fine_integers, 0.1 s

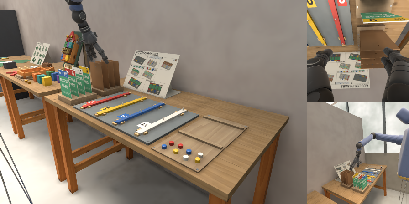R 757 125 242, 38 3 -92, 1 100 4, 147, tips 0 -86 176, 15 84 178, -15 83 178. Base. Camera 112 -1090 444, 63 70 -35, 74 -67 -1
75660,12539,24240,230,27504,486,14668,0,-8555,17647,1517,8386,17784,-1517,8341,17791,0,0,0

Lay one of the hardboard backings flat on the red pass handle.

75506,17318,24118,199,27463,564,14688,0,-8579,17638,1517,8425,17772,-1517,8379,17779,-20,16,2
